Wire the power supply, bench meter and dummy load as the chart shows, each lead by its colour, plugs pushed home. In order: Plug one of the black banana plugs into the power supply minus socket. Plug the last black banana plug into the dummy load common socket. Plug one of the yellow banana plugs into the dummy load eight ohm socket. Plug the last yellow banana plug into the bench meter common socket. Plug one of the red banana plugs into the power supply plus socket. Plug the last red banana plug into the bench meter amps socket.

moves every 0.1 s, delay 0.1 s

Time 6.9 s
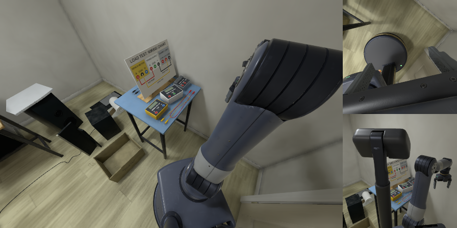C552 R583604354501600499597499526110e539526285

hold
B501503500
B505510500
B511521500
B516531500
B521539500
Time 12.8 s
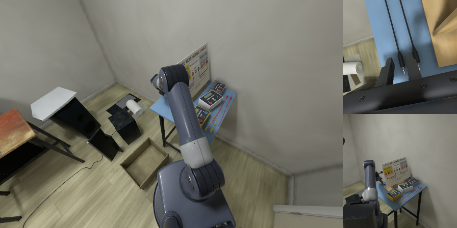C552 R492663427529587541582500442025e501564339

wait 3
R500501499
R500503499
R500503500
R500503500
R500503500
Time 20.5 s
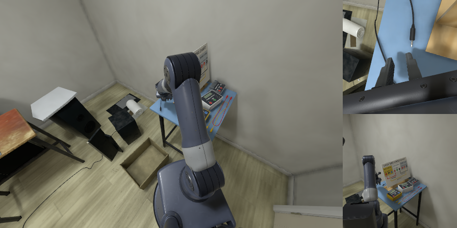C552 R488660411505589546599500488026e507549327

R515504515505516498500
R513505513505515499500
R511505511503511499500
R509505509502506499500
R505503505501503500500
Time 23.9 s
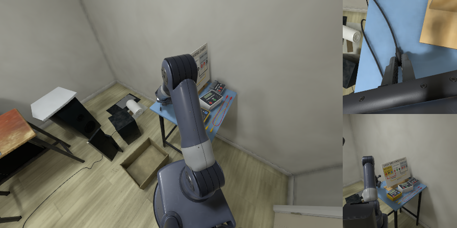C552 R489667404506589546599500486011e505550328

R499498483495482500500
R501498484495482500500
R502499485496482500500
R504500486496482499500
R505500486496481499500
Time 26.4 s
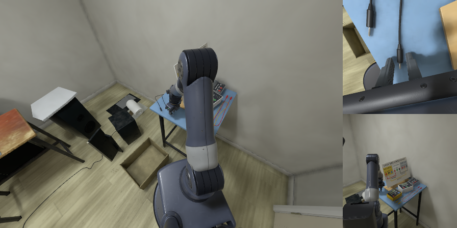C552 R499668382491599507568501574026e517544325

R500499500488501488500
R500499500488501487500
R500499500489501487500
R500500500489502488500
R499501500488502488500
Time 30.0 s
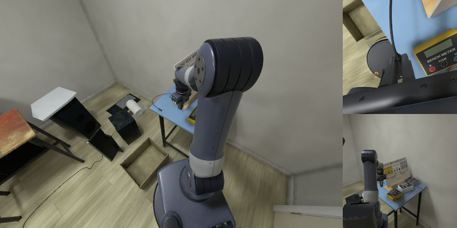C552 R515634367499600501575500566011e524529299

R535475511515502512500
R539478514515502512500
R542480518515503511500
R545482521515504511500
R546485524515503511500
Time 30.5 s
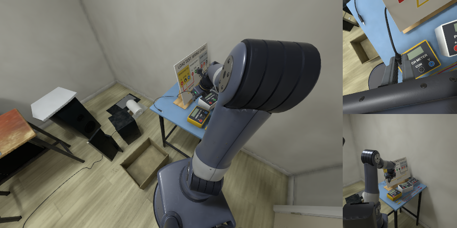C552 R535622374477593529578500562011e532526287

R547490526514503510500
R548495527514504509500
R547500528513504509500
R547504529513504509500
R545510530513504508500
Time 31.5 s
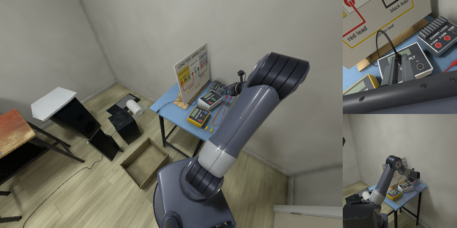C552 R583630404459560569586500551011e563542311

R516527513
R510520508501501500500
R504510503
hold
hold
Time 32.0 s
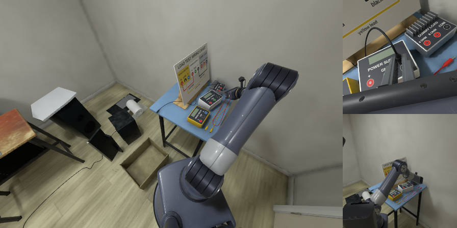C552 R589641410459557571587500550011e572553319

hold
hold
hold
R498500500
hold
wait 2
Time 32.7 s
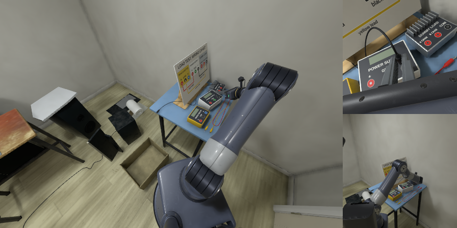C552 R589641410459557571587500550011e572553319

R500500499
R500502499
R499504500
R499505500
R499505500
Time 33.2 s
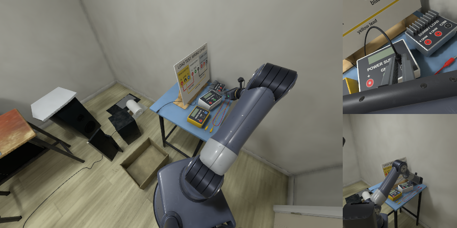C552 R589642410459557571587500550011e572553320

R500505500
R500505500
R500504500
R499504500
R499505499
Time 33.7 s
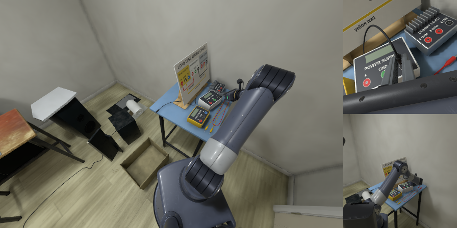C552 R589645410459557571587500550011e573555321

R500505499
R500504499
R500504500
R500506499
R500506499
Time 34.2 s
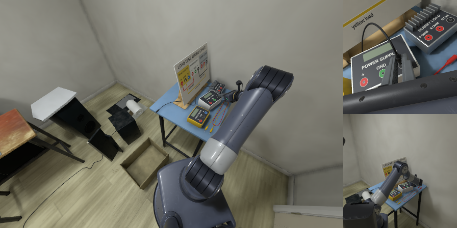C552 R589648411459557571587500550011e574556322

R500507499
R500506499
R500508499
R500509499
R500508499
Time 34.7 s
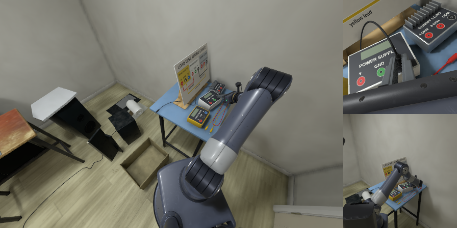C552 R589651411459556572587500550011e575558323

R500508499
R500510499
R500500500
hold
hold
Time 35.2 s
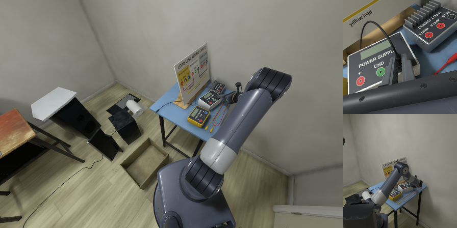C552 R589651410459557571587500550011e575558323

hold
R500500499500500500500
hold
hold
R500499499
R500498499
hold
hold
hold
R500498499500500500515
R500498499500500500510
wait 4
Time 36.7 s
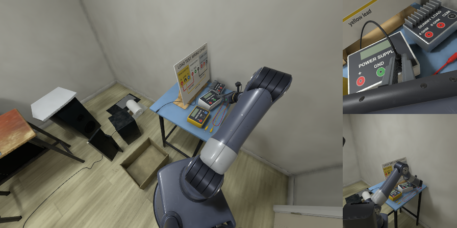C552 R589651410459557571587500550011e574558323

hold
hold
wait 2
R500487491
R500474481499500499500
R492468474496502498500
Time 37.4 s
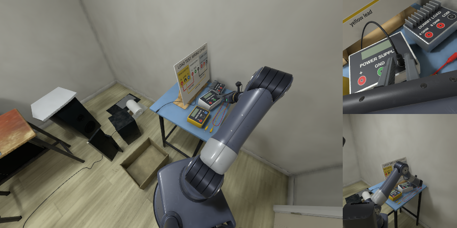C552 R589648409459557571587500550021e574556321

R481470471493503496500
R472475472489505494500
R467482475486506493512
R462489477484507493500
R458493478484507494500
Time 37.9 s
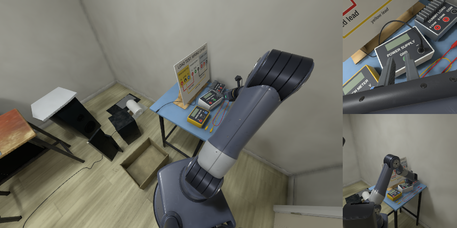C552 R579634395470571564590500543024e558538307

R454496478485507495500
R454499479486507495500
R453502481486507496500
R454504483486507496500
R453507484486507497500
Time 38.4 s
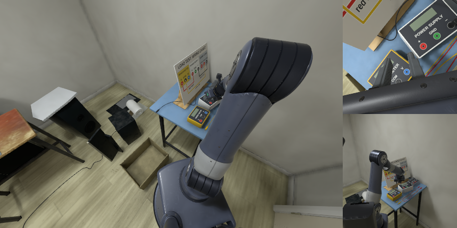C552 R555633383486588545595500530033e539529296

R452509485486507498500
R452510487487507498500
R451512488487508498500
R451514490486508498500
R451516492486508499500
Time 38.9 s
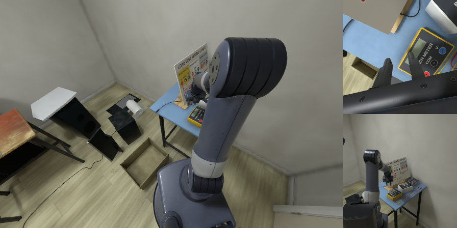C552 R528638376497597523599499517033e529528297

R451517495486509500500
R451518497486509500500
R452520500486510501500
R453520503486510501500
R455521508485510502500
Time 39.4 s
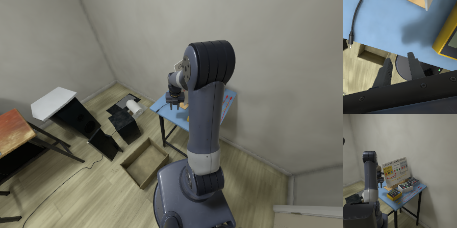C552 R502648373501600496600499500033e518536312

R458520511485511503500
R463519514486512503500
R467517516487511503500
R474515516488511504500
R481513516490510504500
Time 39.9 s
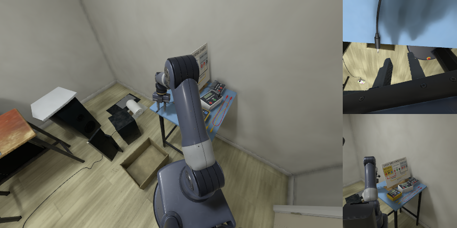C552 R479658380494595470598499479033e506554333

R487511515493507503500
R491509513496504502500
R496505507
hold
R500499500
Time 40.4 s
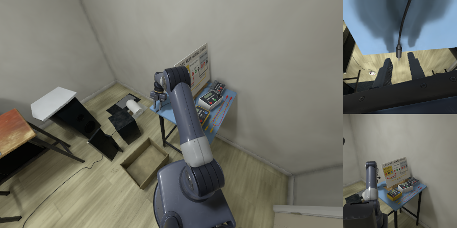C552 R472664387487590460595500468033e504567342

hold
R501500499500499500500
R502501498500496500500
R503503497500492500500
R503504497500491500500
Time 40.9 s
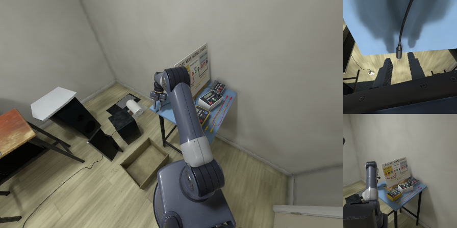C552 R472665387488591459596500470033e504568342

R502505498500493500500
R501506499
R501507500501499500500
R501507500
R501505499
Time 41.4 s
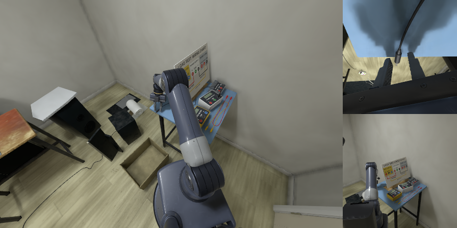C552 R473668386492591459598500480033e502570343

hold
hold
R500500499500500500467
hold
hold
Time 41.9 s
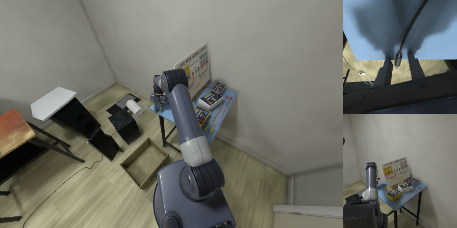C552 R473669386492591459598500480029e502571344

hold
hold
hold
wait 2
R506488491501500500500
R513477482503499500500
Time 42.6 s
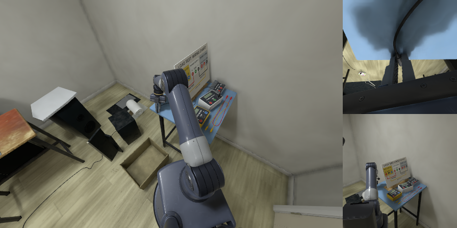C552 R473669386492591459598500480011e502571344

R522471477508497499500
R531472477513495497500
R538471483516494497500
R543472490517494497500
R546473498516495498500
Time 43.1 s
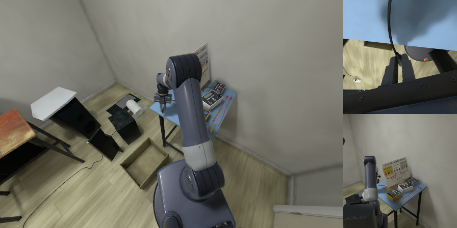C552 R486656376496597476599500487011e510548327

R546474505515496498500
R546475511514496498500
R546476516513496499500
R546477520513496499500
R546479523513497499500
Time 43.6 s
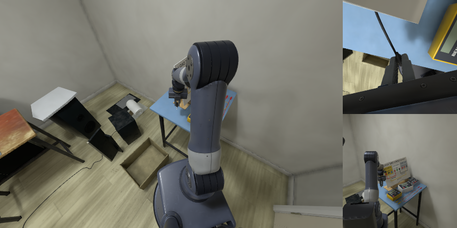C552 R511642380499600504600501496011e522534311

R544481526512497499500
R544482528512497499500
R543484529512497500500
R543485531512497500500
R543487532511498500500
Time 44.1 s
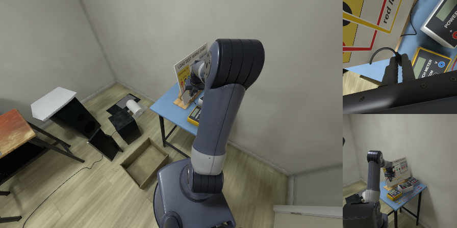C552 R535632395499597526600501502011e531532307

R543488533511498500500
R542490533512498500500
R542493534512498500500
R542495534512497500500
R543496535512497501500
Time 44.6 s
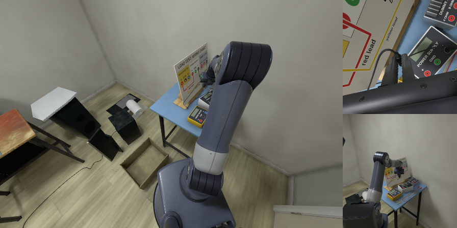C552 R558626413496589545600500507011e541537314

R542499534512498501500
R541502533513498501500
R541506533514498501500
R540509532514498502500
R540513531514497502500
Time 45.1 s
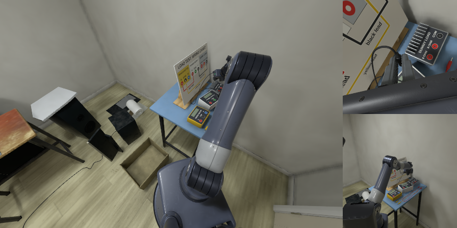C552 R581627432492576564599500513011e554548324

R540516530514497502500
R537521527515498502500
R535525525515498502500
R530528520512498502500
R524528514508499502500
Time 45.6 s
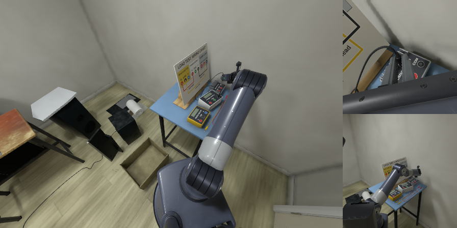C552 R602637448485557581598500518011e570569335

R516524508505499501500
R510519505
R505510502
hold
hold
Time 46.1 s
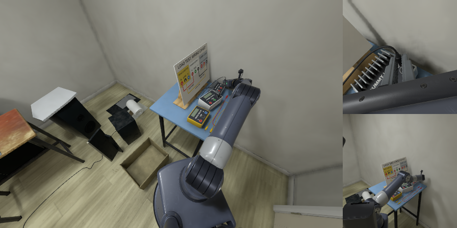C552 R611649453483550585598500520011e577586339

hold
hold
R498500499501500500500
R498501498503500501500
R498502498505500501500
R499502498506500501500
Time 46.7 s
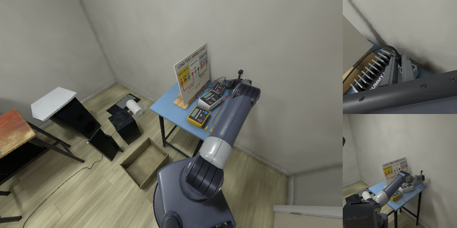C552 R610649453482548586598501520011e578586339

R499503498505501500500
R500503498
R499504499501500500500
R499505499
R499505499
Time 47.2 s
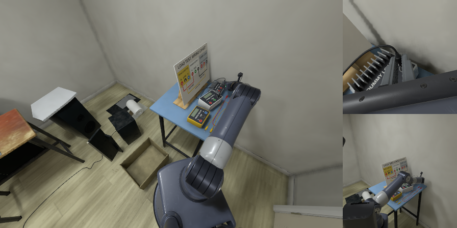C552 R610651453483542589598500519011e578587339

R499505499
R499505499
R499506499
R499506499
R499508499
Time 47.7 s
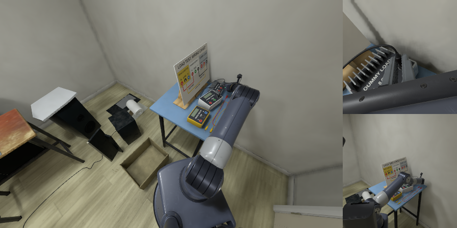C552 R610654453482542589598500519011e579588340

R499509499
R499510499
R499509499
R499510499
R499511499
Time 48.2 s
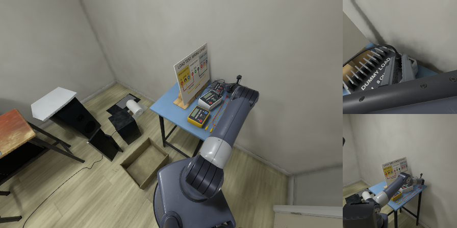C552 R610655453482541590598500520011e579590341

R500500500499500500500
hold
hold
hold
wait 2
R499499499499500500500
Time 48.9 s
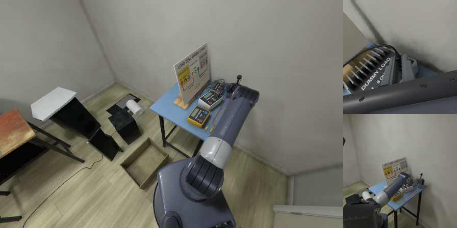C552 R610655453482541589598500520011e579590340

R499498499
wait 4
R499498499500500500515
R499498499500500500510
hold
hold
hold
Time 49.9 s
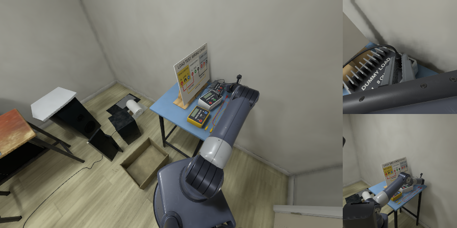C552 R610655453482542589598500520011e579589340

hold
hold
hold
hold
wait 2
R502494486498501499500
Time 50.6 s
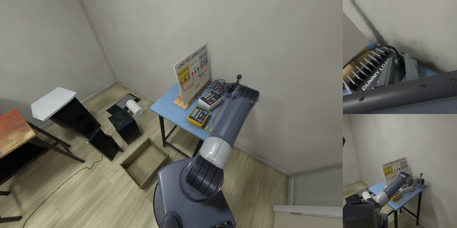C552 R610655453482542589598500520021e579589340

R504489474495503499500
R503487471490506499500
R500491473485507498500
R497492473483508498500
R496493472483508499497
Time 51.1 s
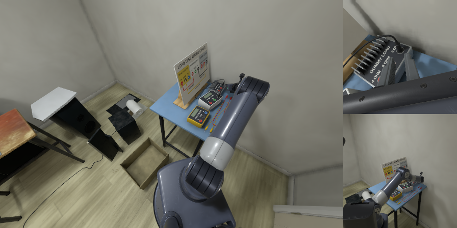C552 R611651440491557582599500511021e576574335

R494492469484508499500
R492493465483509499500
R490494462483509500500
R488494461483509501500
R486496460483508502500
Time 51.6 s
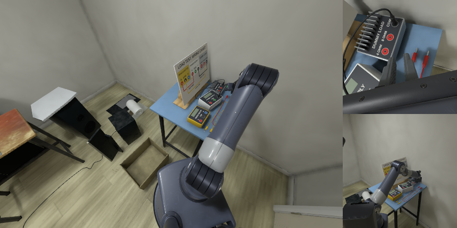C552 R608648422504579561600500494018e568557327

R483497458483508502500
R481498457483508502500
R479498456483508503500
R478500455482509504500
R477501455482509504500
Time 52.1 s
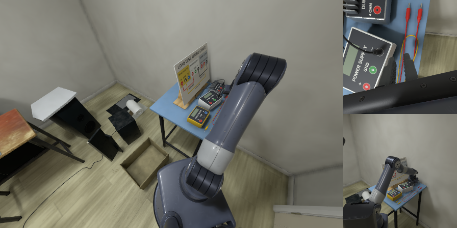C552 R598647399507594533598500478018e559546319

R475503457483508505500
R473504457484508506500
R473505459484509506500
R472506460484509506500
R471508463484508507500
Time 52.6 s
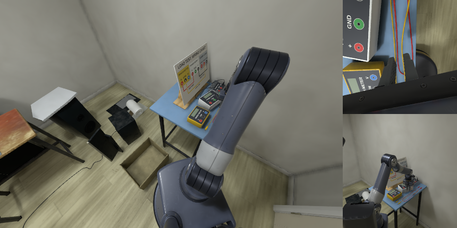C552 R585649376501600503593500463018e553540314

R471510465484508508500
R472511469484508508500
R472512471484509508500
R474512475486509509500
R476513478486508509500
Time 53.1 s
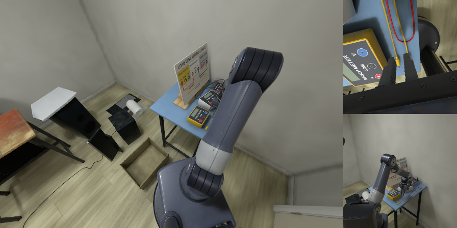C552 R570654358486596475586499448018e552541316

R478514481487507509500
R480514484489507508500
R483513487493504505500
R487512491
R492508494500501501500
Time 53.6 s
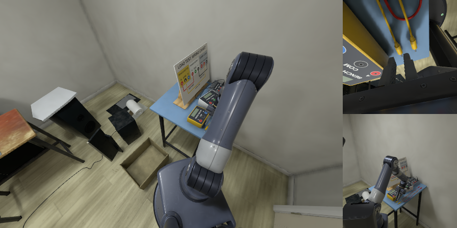C552 R559662350470587460580499439018e554547323

hold
R500500500500500500500
hold
R500500500
R502504499500499500500
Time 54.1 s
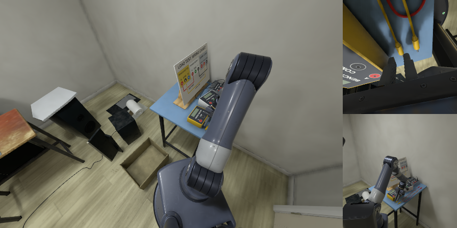C552 R558664349470587460579499439018e554547324

R504509500501498501500
R503511500501498501500
R501510500500499500500
R500507499
R500505499
